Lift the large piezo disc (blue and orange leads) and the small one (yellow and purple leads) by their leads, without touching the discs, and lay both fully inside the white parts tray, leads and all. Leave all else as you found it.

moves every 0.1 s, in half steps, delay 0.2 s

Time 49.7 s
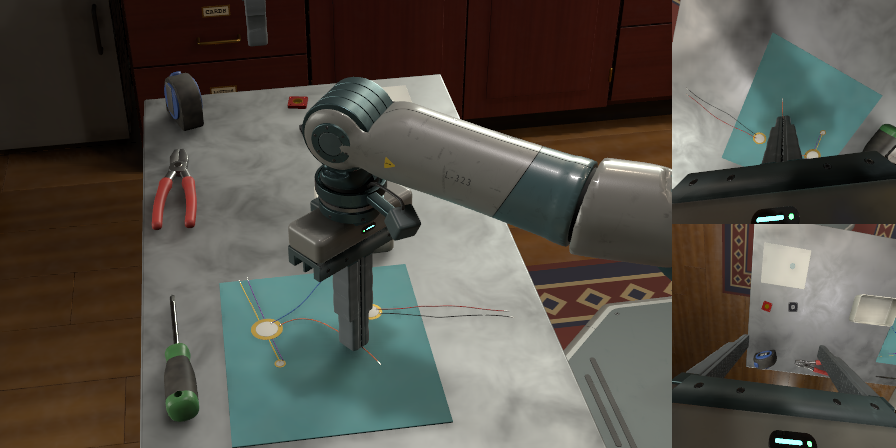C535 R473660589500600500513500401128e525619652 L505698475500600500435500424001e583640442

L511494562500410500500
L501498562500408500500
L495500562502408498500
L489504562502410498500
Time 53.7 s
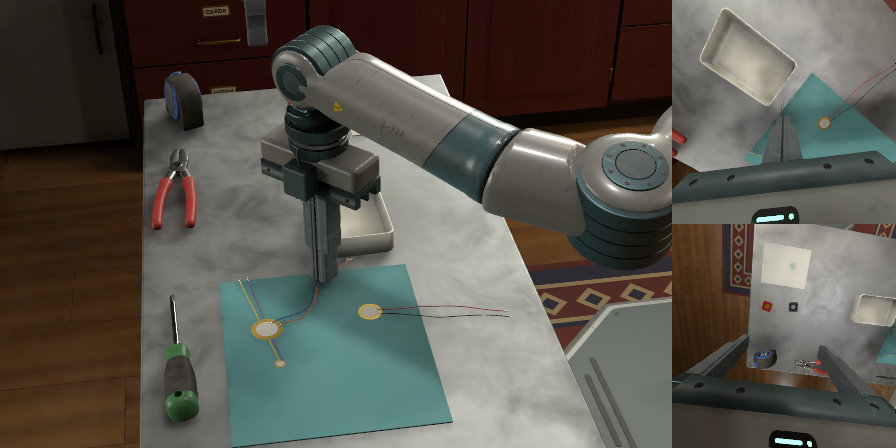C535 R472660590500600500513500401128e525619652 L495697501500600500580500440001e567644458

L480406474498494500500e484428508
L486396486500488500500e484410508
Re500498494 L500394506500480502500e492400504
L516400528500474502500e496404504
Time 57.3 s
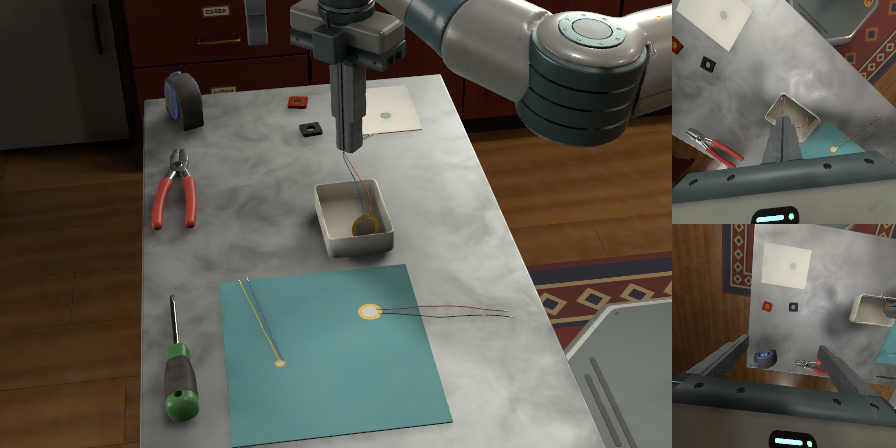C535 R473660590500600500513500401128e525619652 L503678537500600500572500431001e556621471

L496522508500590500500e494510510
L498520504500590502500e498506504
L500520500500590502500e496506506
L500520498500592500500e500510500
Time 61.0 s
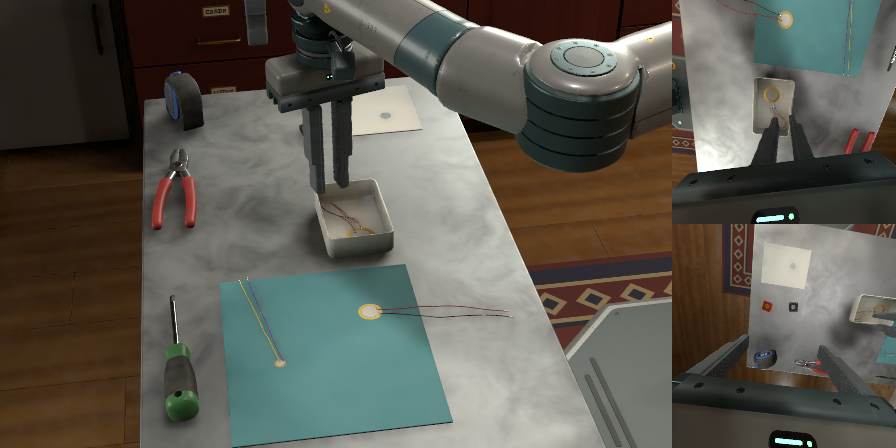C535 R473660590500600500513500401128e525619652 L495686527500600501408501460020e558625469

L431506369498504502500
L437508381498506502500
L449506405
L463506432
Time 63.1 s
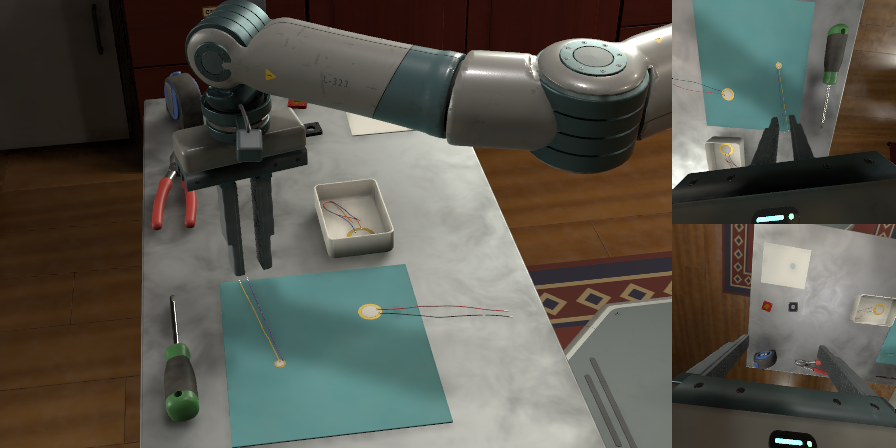C535 R472660589500600500513500401128e525618652 L476687492500600500407500464020e558625468

hold
hold
hold
hold
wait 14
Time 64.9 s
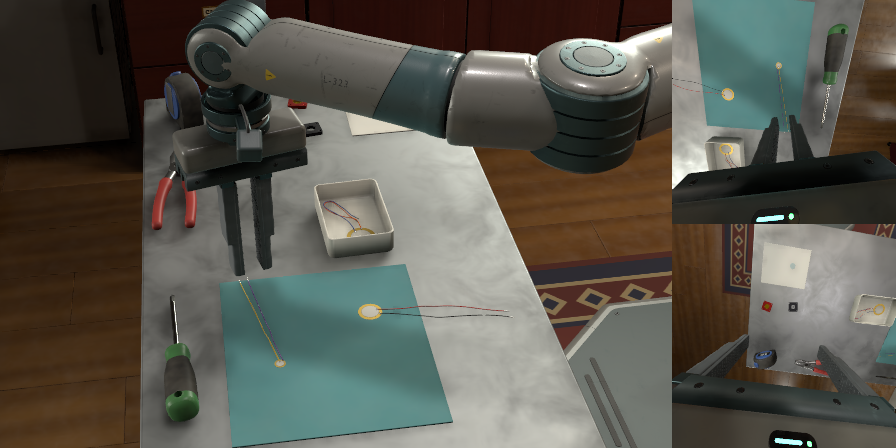C535 R472660589500600500513500401128e525618652 L476687492500600500407500464020e558625468

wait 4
L502512504
L502524508500502500500
L500544516
L498556520500504500500e490522518
L500558518
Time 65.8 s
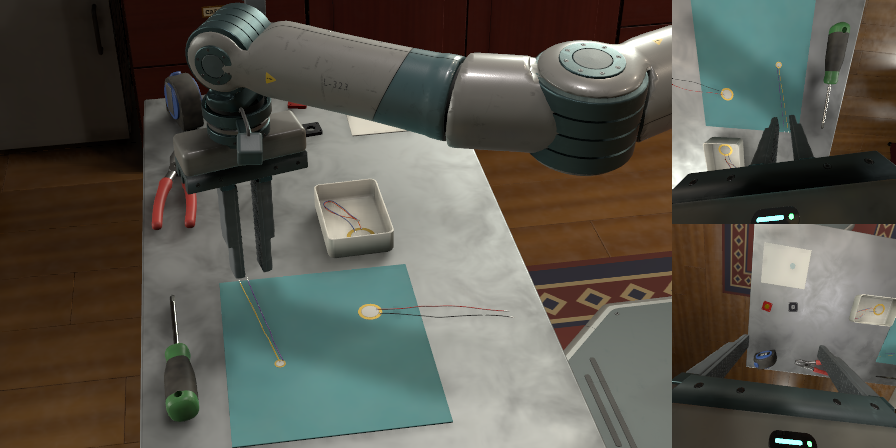C535 R473660589500600500513500401128e525618652 L476690492500600500406500465020e558627469

L500550512
L502536506
L502524502
hold
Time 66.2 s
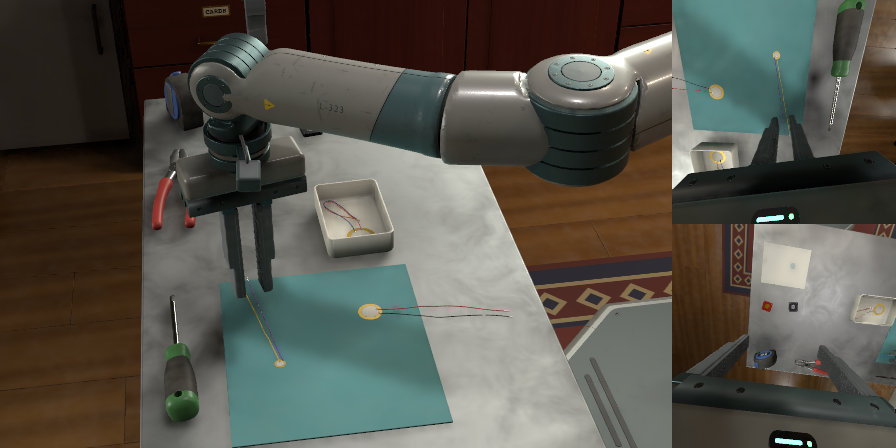C535 R472660589500600500513500401128e525618652 L475699495500600500406500466020e557631470

hold
hold
L502504502500500500488
hold
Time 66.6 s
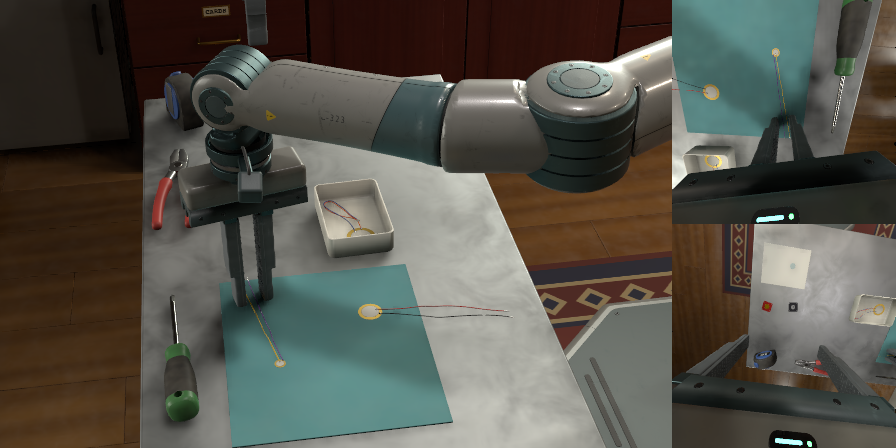C535 R473660590500600500513500401128e525618652 L475701495500600500406500466020e557632470

hold
hold
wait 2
L502504500500500500497
hold
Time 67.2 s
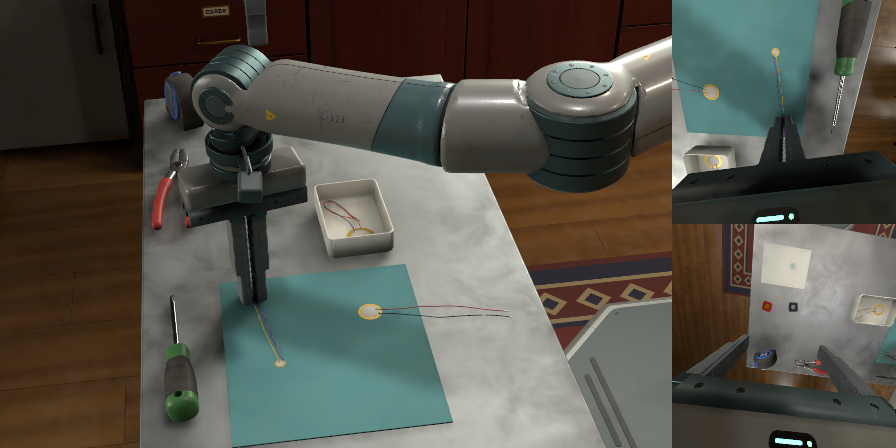C535 R473660590500600500513500401128e525618652 L475701495500600500406500466006e557632470

hold
hold
hold
hold
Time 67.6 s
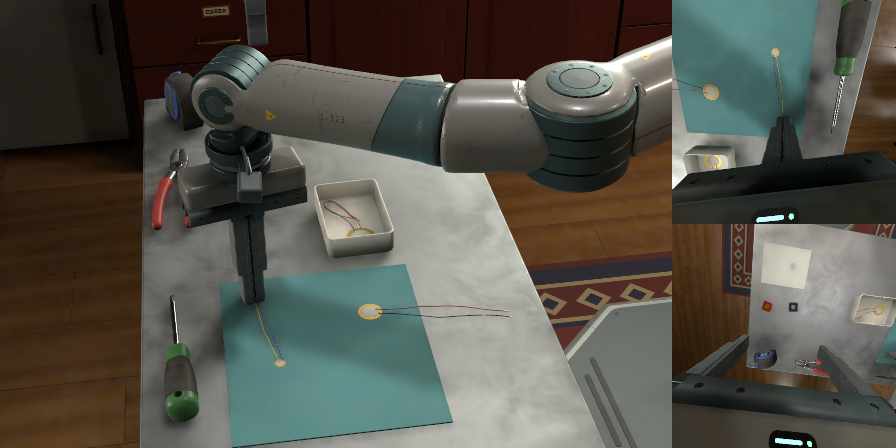C535 R473660590500600500513500401128e525618652 L475701495500600500406500466001e557632470

L504498496
L506490492
L510476482
L512458474
L516440464
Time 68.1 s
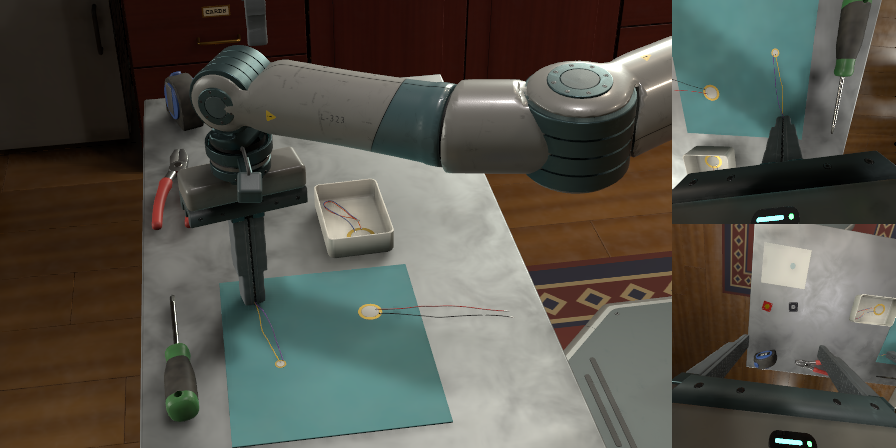C535 R472660590500600500513500401128e525618652 L475700494500600500406500466001e558631469

L520426458
L524412462
L528404474e516446480
L530400498
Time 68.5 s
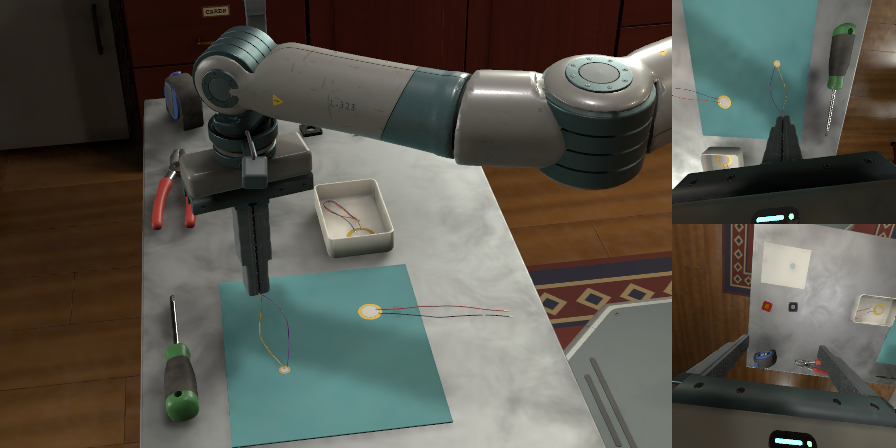C535 R472660589500600500513500401128e525618652 L478689487500600500406500466001e561625464

L534406522
L539420554500498498500
L543434582
L547452606
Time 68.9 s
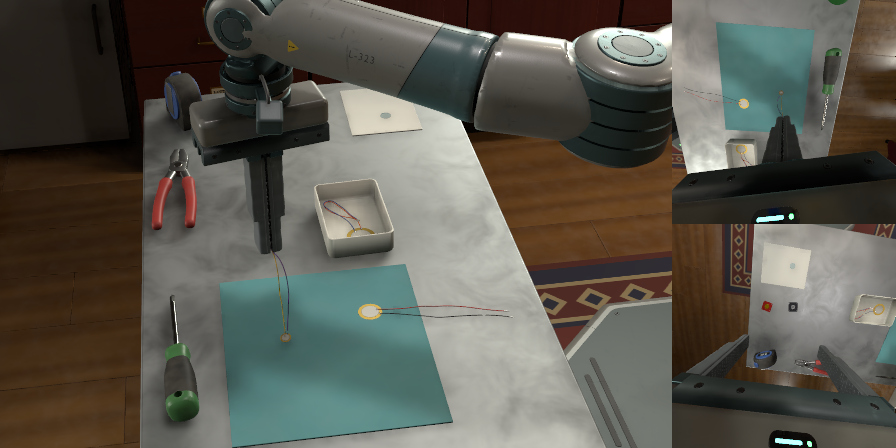C535 R473660589500600500513500401128e525618652 L483672487499600500406499466001e564617461

L549466621500498500500e486478524
L549482623
L547492619
L541498602502498498500
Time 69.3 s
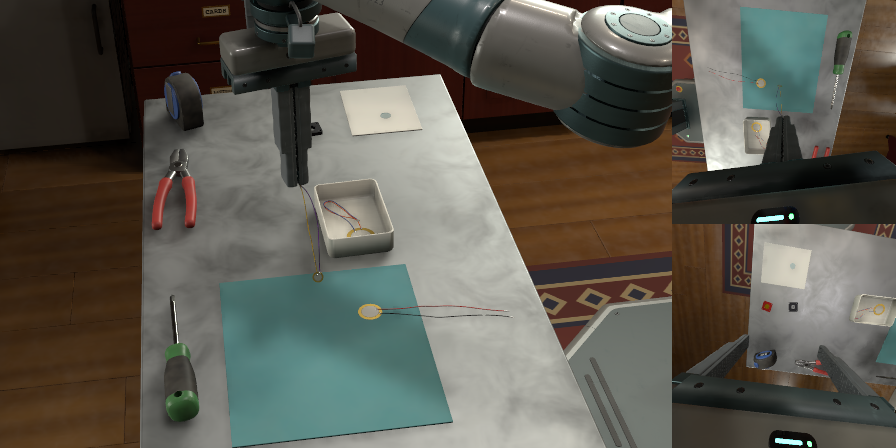C535 R472660589500600500513500401128e525619652 L491664506499600500406499465001e563613463

L535502584
L525504560
L516502540
L510502522
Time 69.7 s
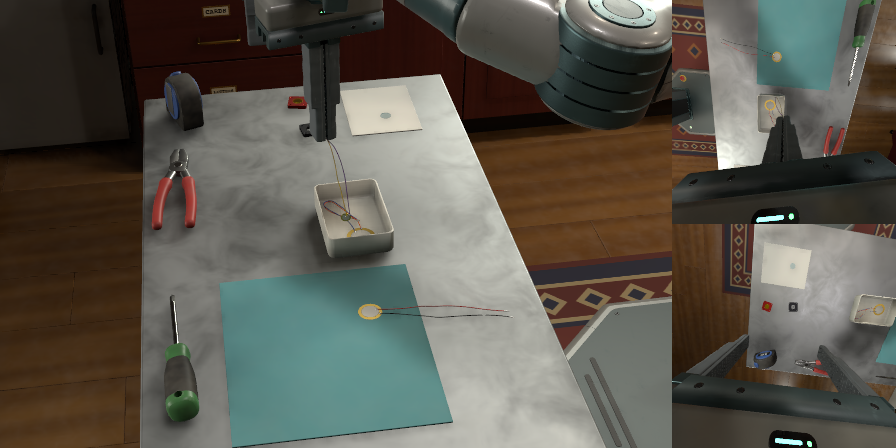C535 R472660590500600500513500401128e525618652 L497663523500600500407500464001e560613467

hold
hold
hold
hold
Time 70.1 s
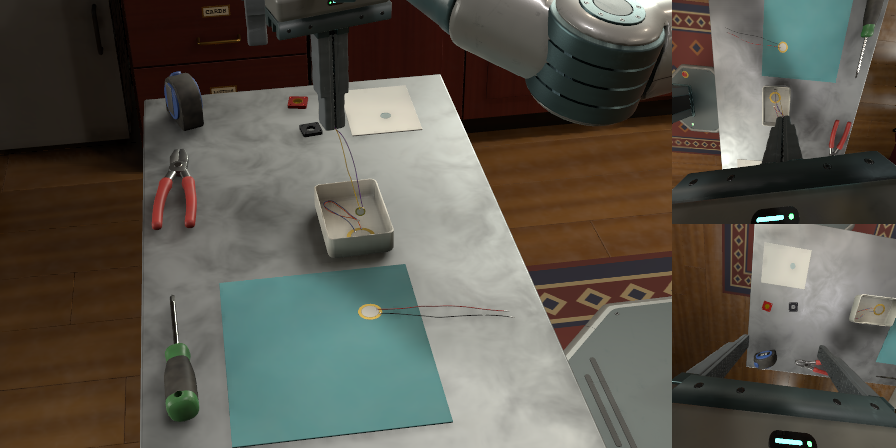C535 R472660590500600500513500401128e525619652 L499663526500600500407500464001e559613468

hold
hold
hold
hold
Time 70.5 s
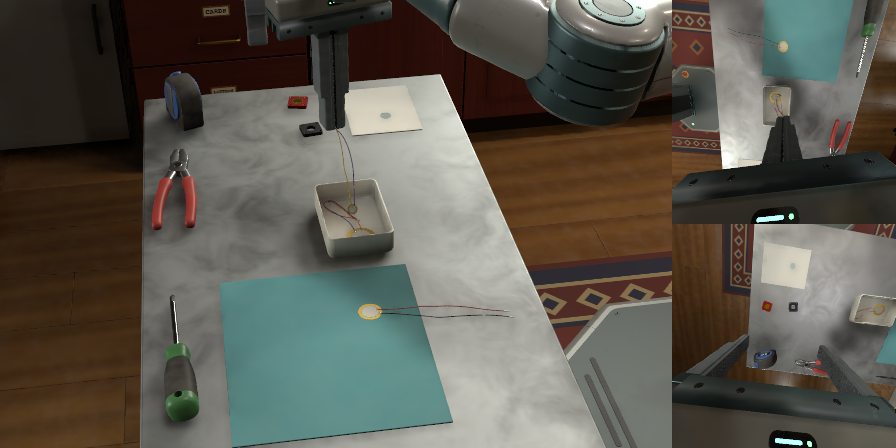C535 R472660590500600500513500401128e525619652 L499663526500600500407500464001e559613468

hold
hold
hold
hold
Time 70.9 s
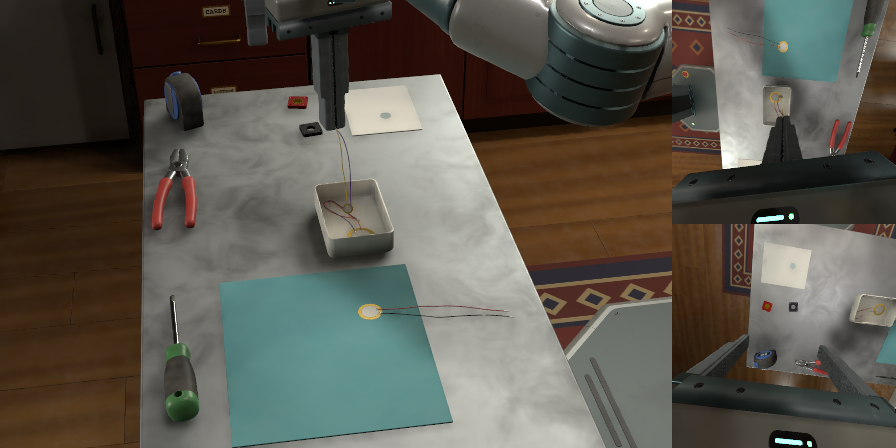C535 R472660590500600500513500401128e525619652 L499663526500600500407500464001e559613468

hold
hold
hold
hold
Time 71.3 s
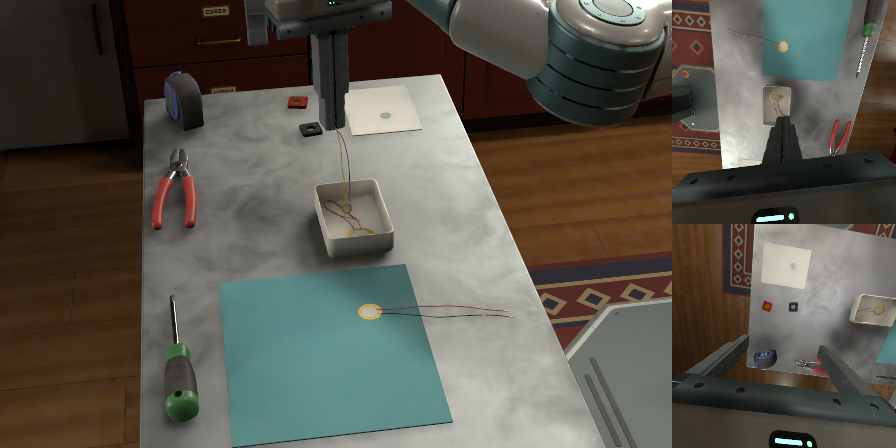C535 R472660590500600500513500401128e525619652 L499663526500600500407500464001e559613468

hold
hold
hold
hold
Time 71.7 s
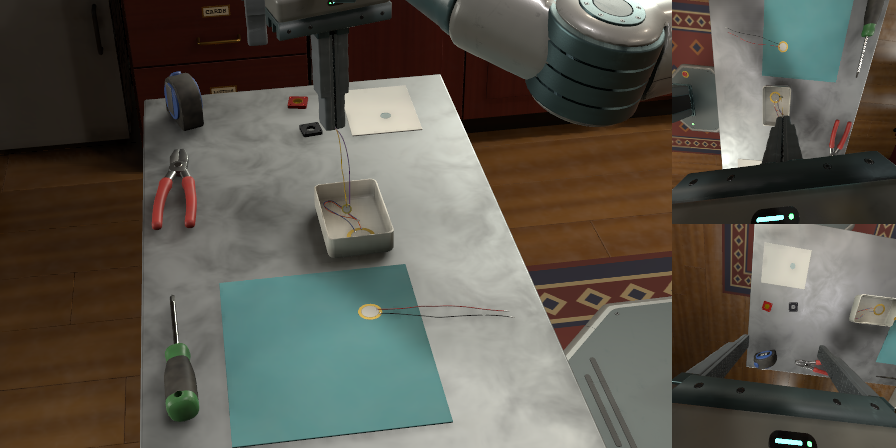C535 R472660590500600500513500401128e525619652 L499663526500600500407500464001e559613468

hold
hold
hold
hold
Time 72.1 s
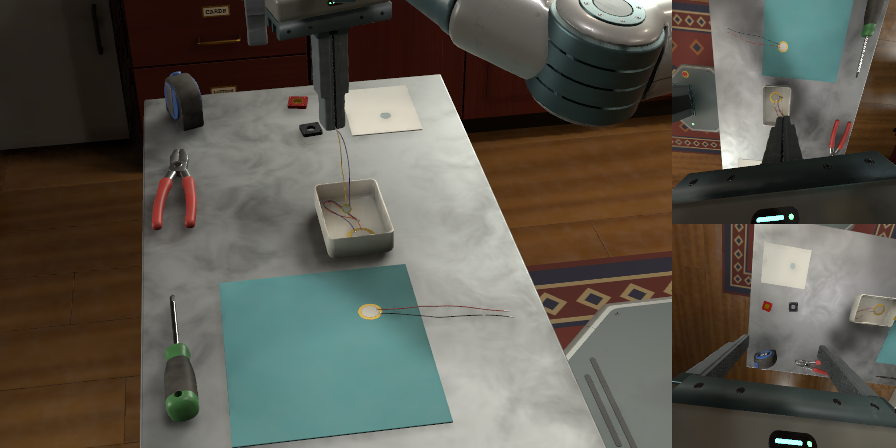C535 R472660590500600500513500401128e525619652 L499663526500600500407500464001e559613468

hold
hold
hold
hold
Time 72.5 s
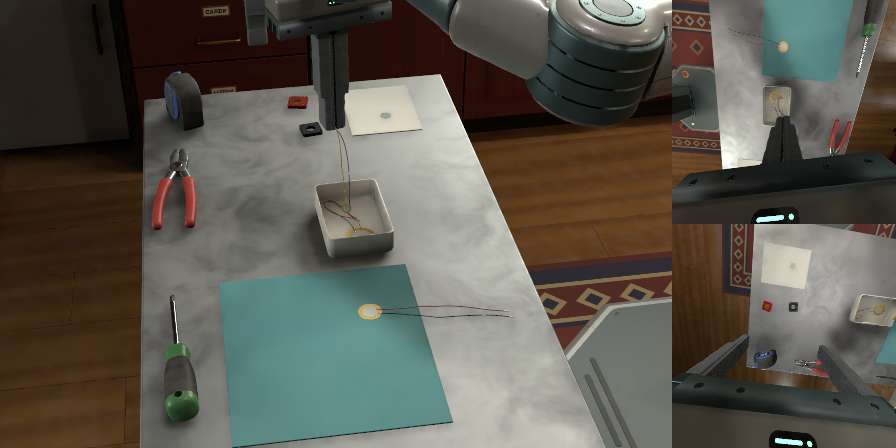C535 R472660590500600500513500401128e525619652 L499663526500600500407500464001e559613468

hold
hold
hold
L502508500
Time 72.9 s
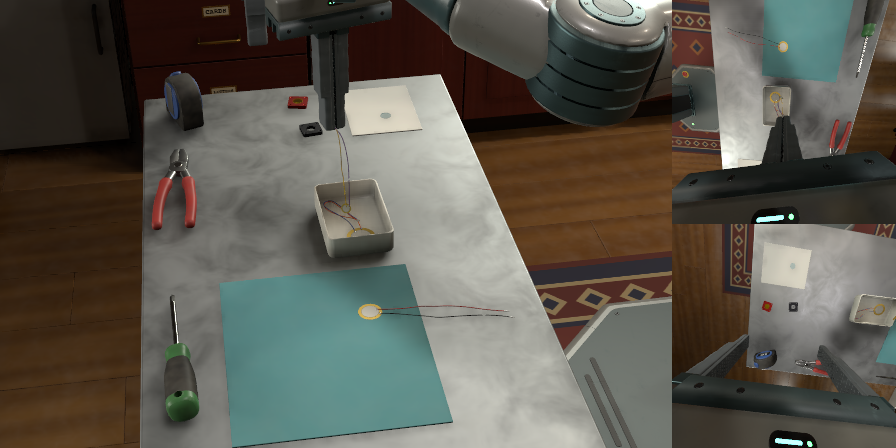C535 R472660590500600500513500401128e525619652 L499663526500600500407500464001e559613468

L500518500
L500536498
L500550498500498500500
L504556508498494500500e498522500
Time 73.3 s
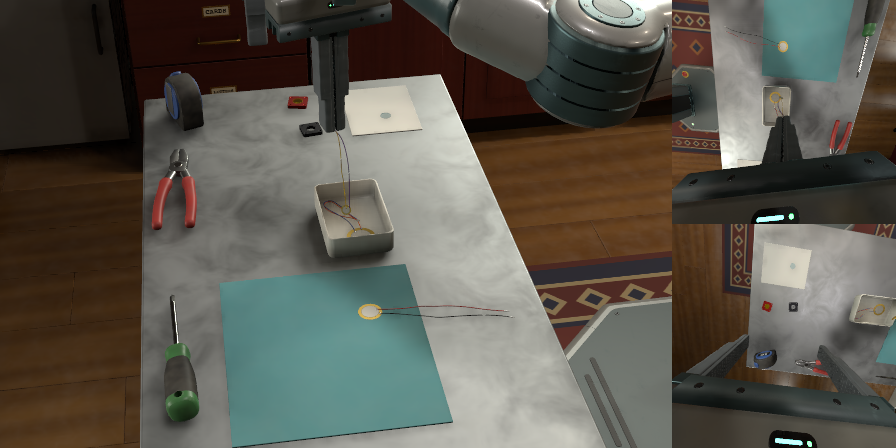C535 R473660590500600500513500401128e525619652 L499665526500600500407500464001e559615468

L510556522498488500500
L516548544500476502500
L523546558500462500500
L521544558500442500500
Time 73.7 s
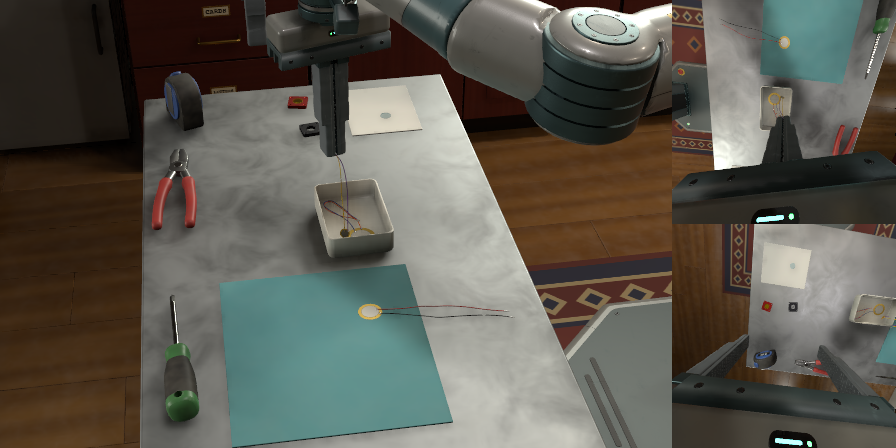C535 R472660589500600500513500401128e525618652 L499674528500600500409500459001e558619469

L519544550500428500500
L512542532500418500500
L508538516500412500500e494516510
L506532506502410500500e500510500
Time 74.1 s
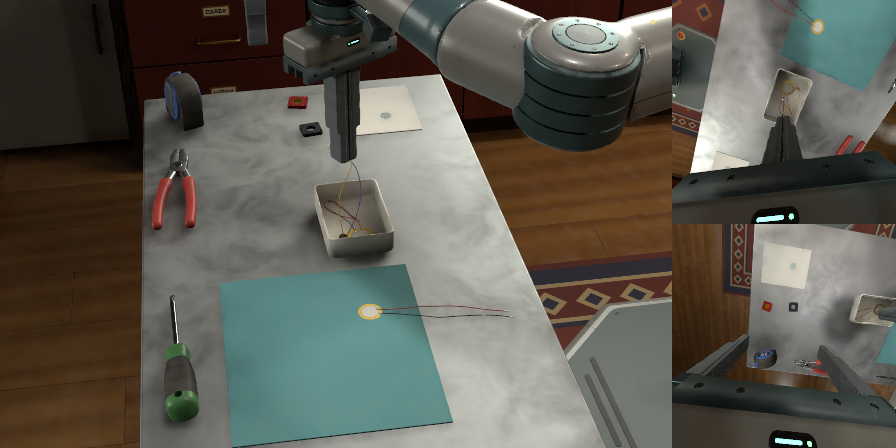C535 R472660590500600500513500401128e525618652 L502682538500600500429500430001e556623472

L506528500502410500500
L504524498500410500500
L504522498500410500500
L504520498500410500500
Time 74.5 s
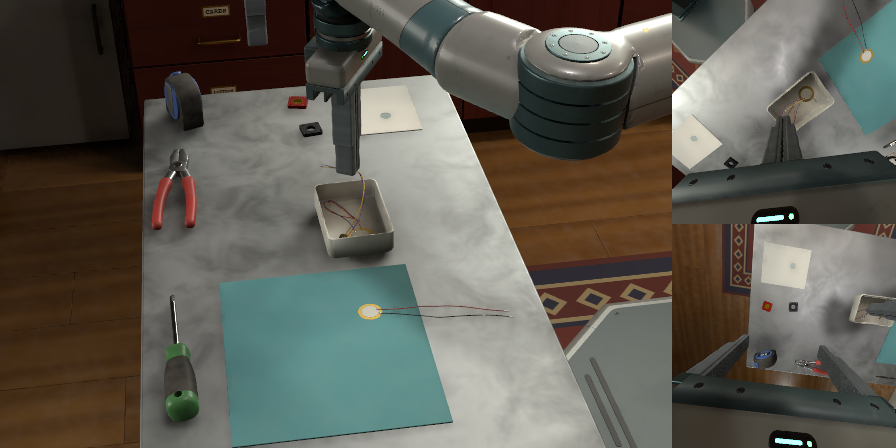C535 R472660590500600500513500401128e525618652 L503688539500600500477500403001e556625472

L504516498500410500500
L504514496500410500500
L504514496500410500500e500506500
L504518496500410500500e500506500
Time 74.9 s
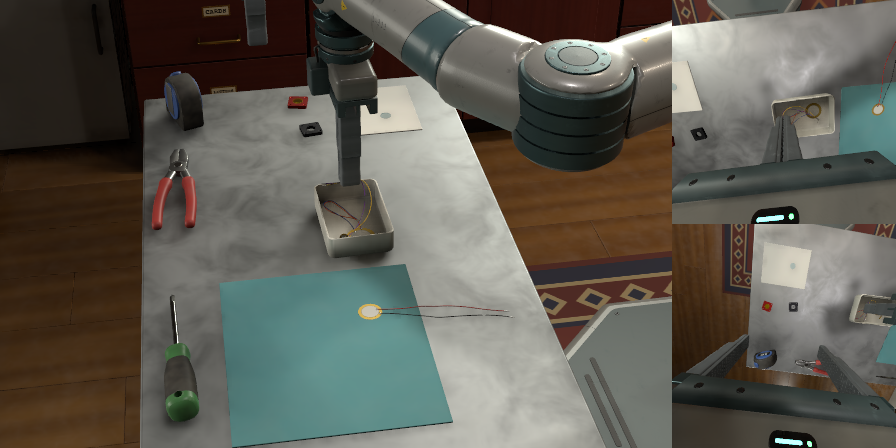C535 R472660590500600500513500401128e525618652 L503691538500600500532500405001e556628471

L504520498500412500500e500506500
L504528498500420500500e500510500
L502532500500430500500e498516504
L502530500500448500500
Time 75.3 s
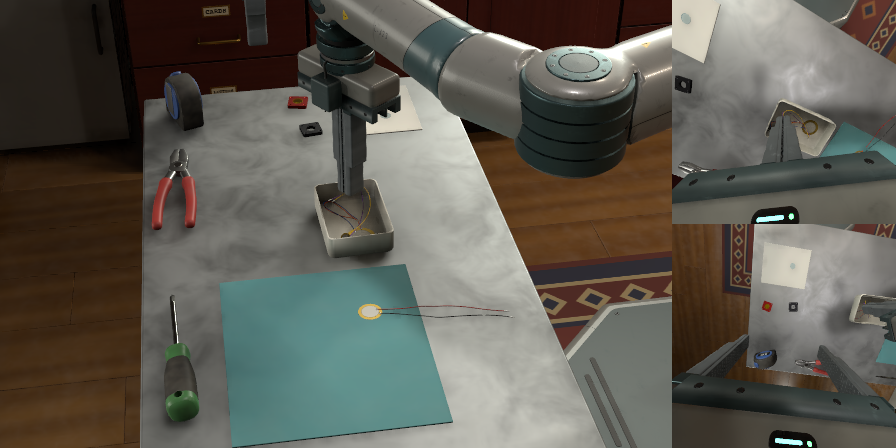C535 R472660590500600500513500401128e525618652 L504694538500600500577500436001e557629471

L502522500500464502500
L502512500500482502500
hold
hold
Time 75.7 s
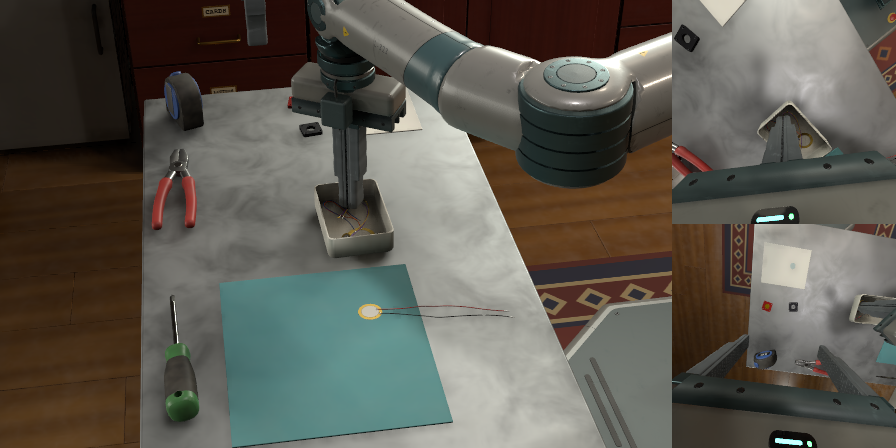C535 R472660590500600500513500401128e525618652 L504699537500600500593500462001e557632471

L502502502500500500500
hold
hold
L502500500
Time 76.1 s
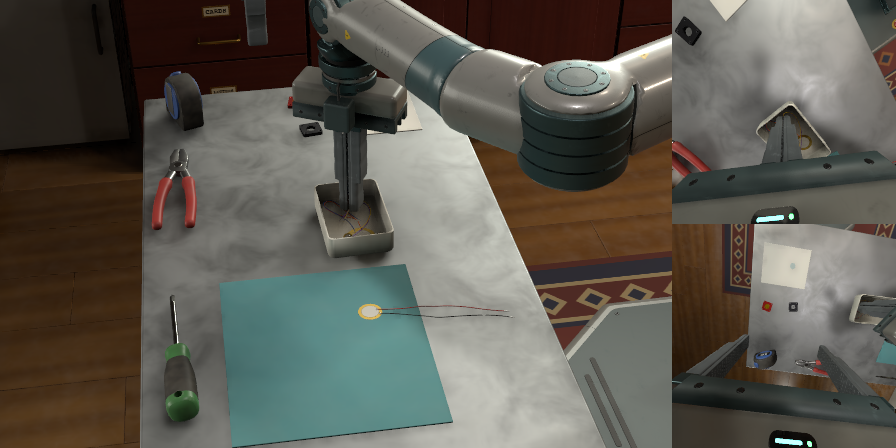C535 R472660590500600500513500401128e525618652 L504699537500600500593500464001e557632471

hold
hold
hold
hold
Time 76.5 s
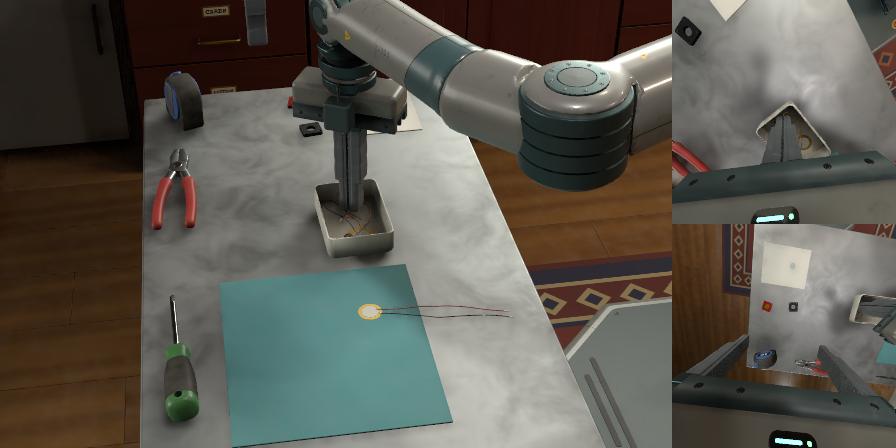C535 R472660590500600500513500401128e525618652 L504699537500600500593500464001e557632471

hold
hold
hold
hold
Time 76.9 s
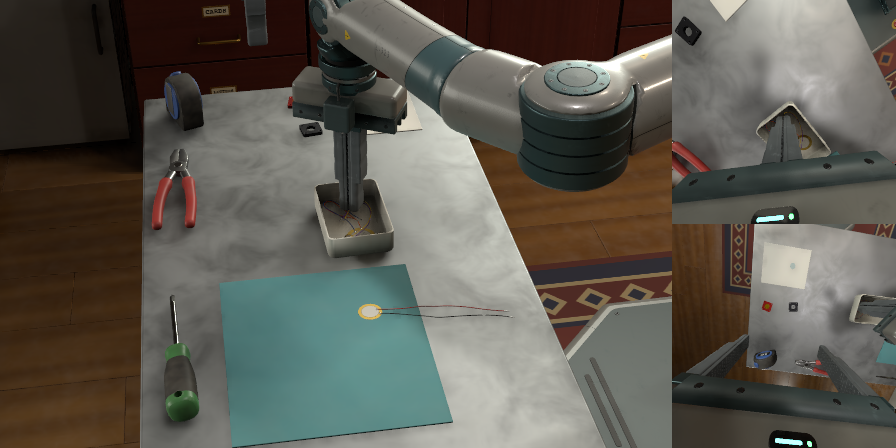C535 R472660590500600500513500401128e525618652 L504699537500600500593500464001e557632471

hold
hold
hold
hold
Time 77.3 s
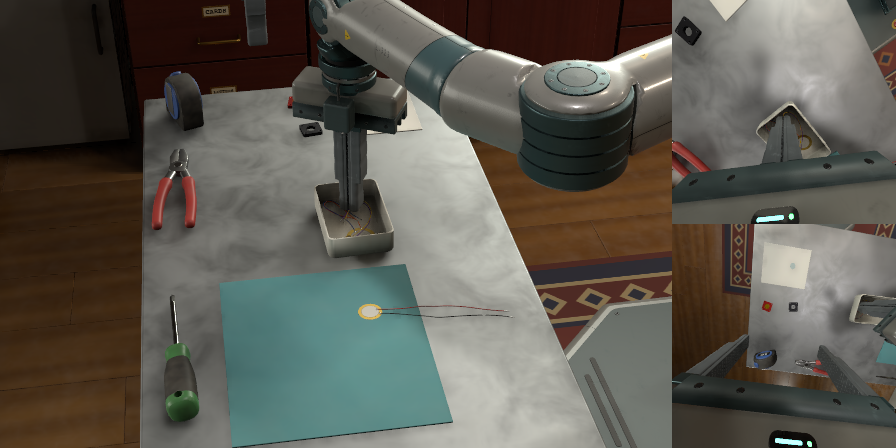C535 R472660590500600500513500401128e525618652 L504699537500600500593500464001e557632471

hold
hold
hold
hold
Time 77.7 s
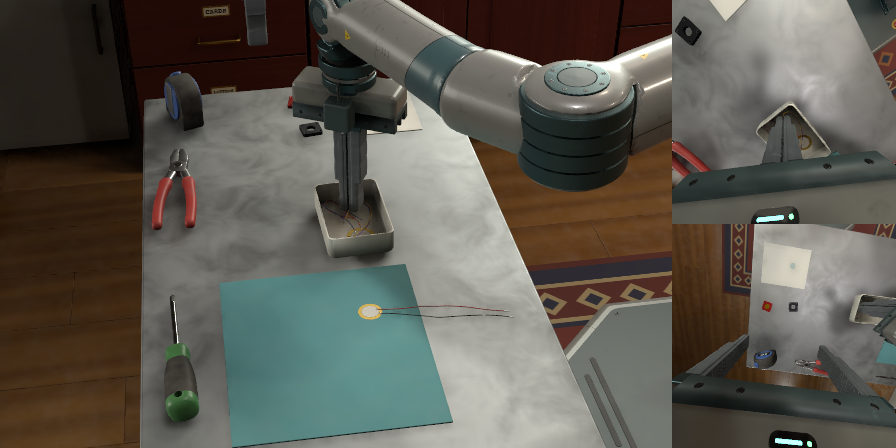C535 R472660590500600500513500401128e525618652 L504699537500600500593500464001e557632471

hold
hold
hold
L502500502500500500513
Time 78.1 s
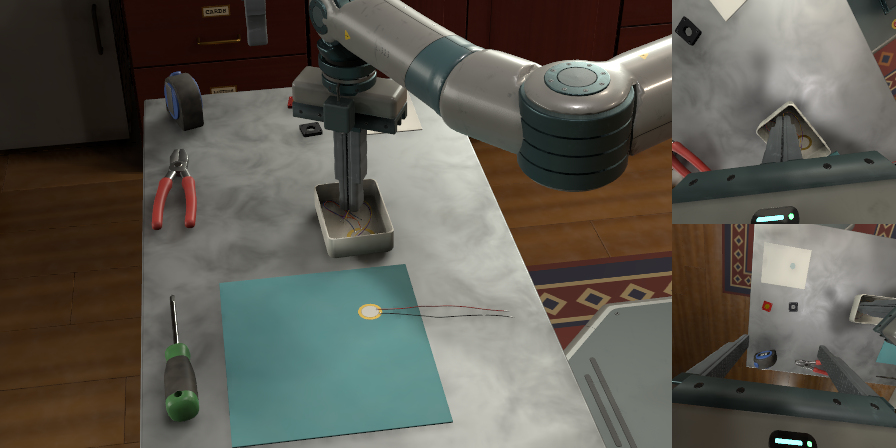C535 R472660590500600500513500401128e525618652 L504699537500600500593500464001e557632471

hold
hold
hold
hold
L502494500
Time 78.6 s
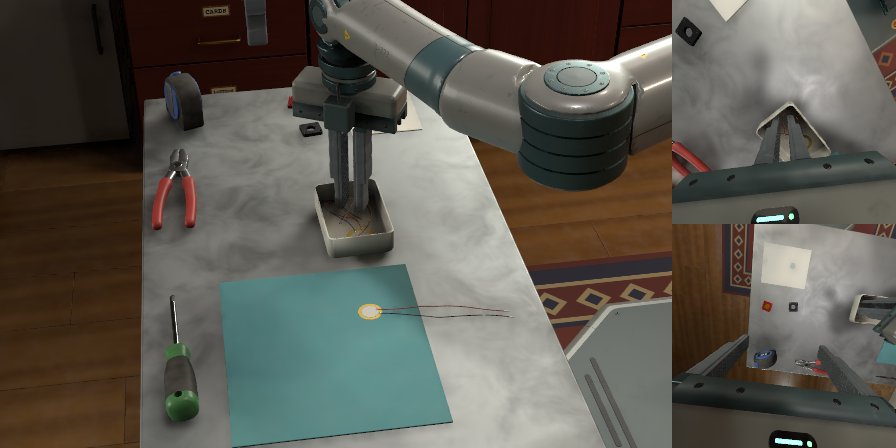C535 R472660590500600500513500401128e525618652 L504699538500600500593500464014e557632471

L502482500
L502460498
L500436496500500500540
L498410490498500500540
L494392484500500500540
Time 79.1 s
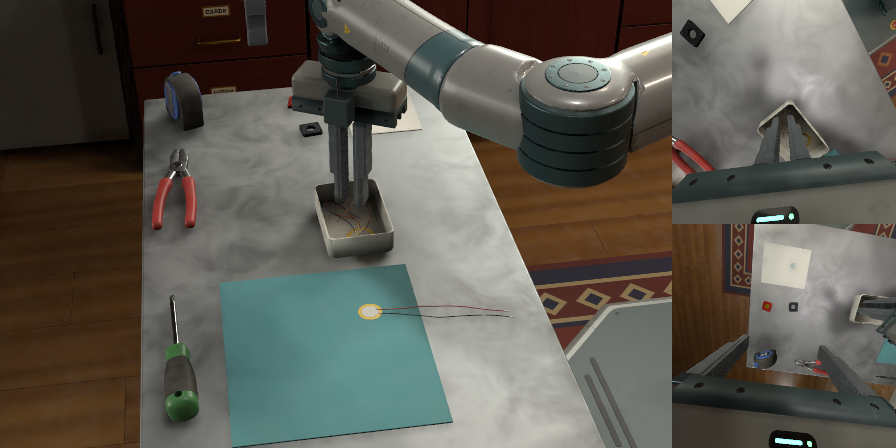C535 R472660590500600500513500401128e525618652 L504695537500600500593500464014e557629470

L494388478500500500540
L492396476500500500540e504440500
L494418480500500500535e500448506
L496442486
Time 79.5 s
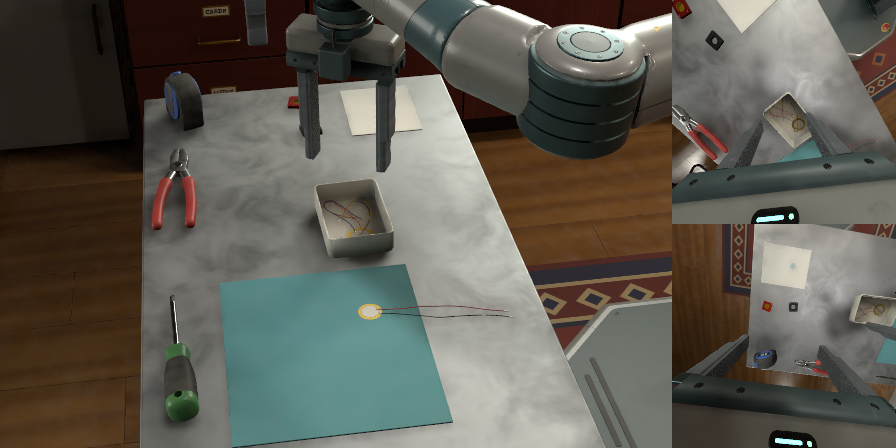C535 R472660590500600500513500401128e525618652 L503676534500600501593500464105e558619469

L500470492
L502488498
L502498500
hold
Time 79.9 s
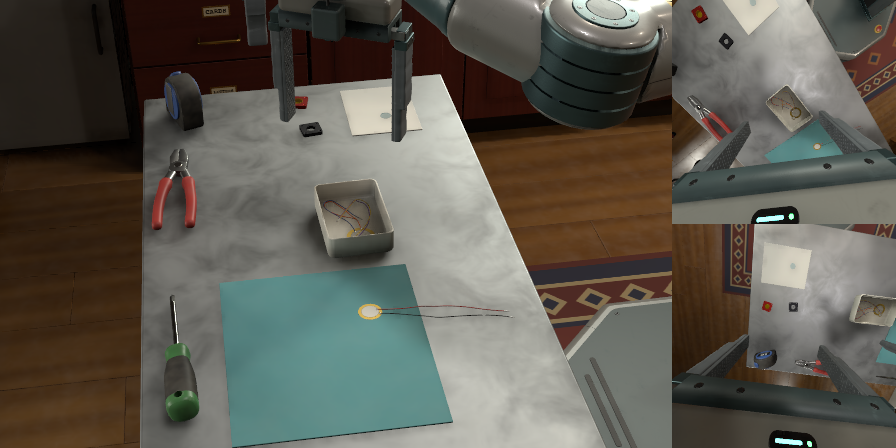C535 R472660590500600500513500401128e525619652 L502666532500600501593500464128e558614469

hold
hold
hold
hold
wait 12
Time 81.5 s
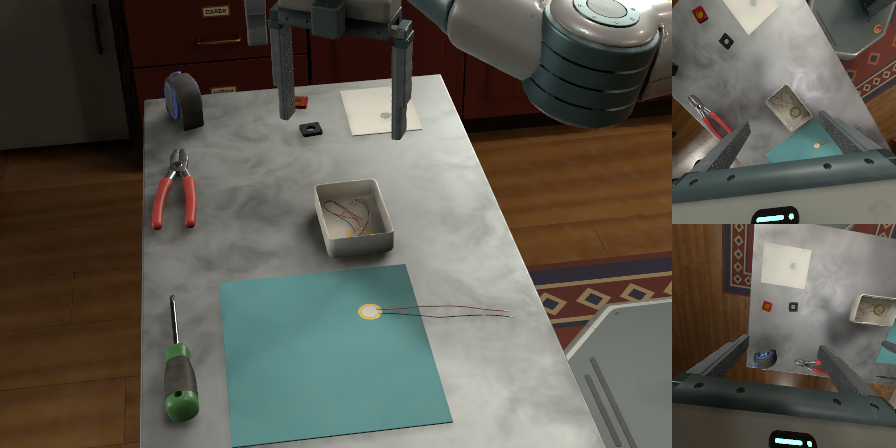C535 R472660590500600500513500401128e525618652 L502666532500600500593500464128e558614469

hold
hold
hold
hold
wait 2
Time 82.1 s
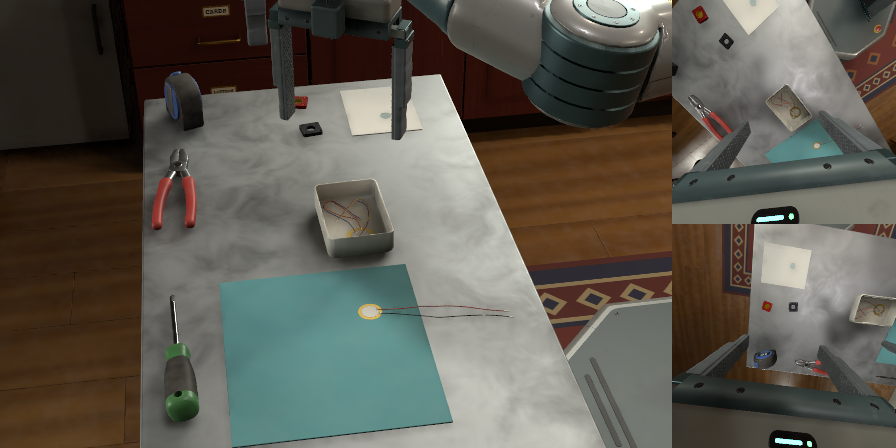C535 R472660590500600500513500401128e525618652 L502666532500600500593500464128e558614469

hold
hold
hold
hold
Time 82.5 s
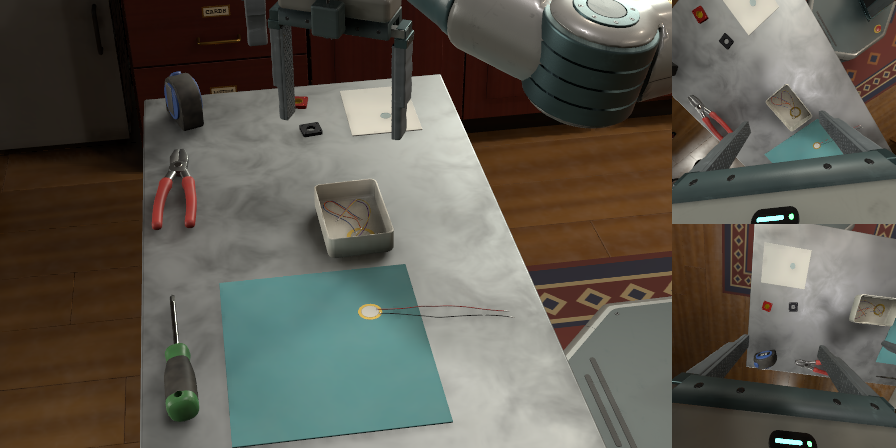C535 R472660590500600500513500401128e525618652 L502666532500600500593500464128e558614469

hold
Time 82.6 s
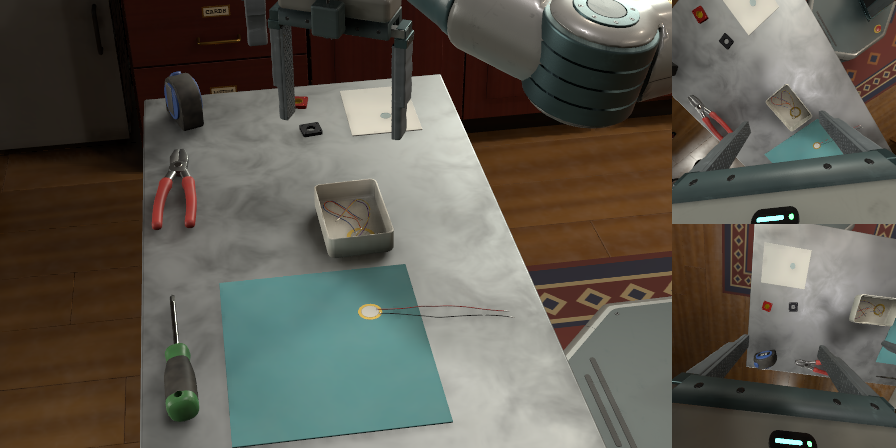C535 R472660590500600500513500401128e525618652 L502666532500600500593500464128e558614469

hold
hold
hold
hold
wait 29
done
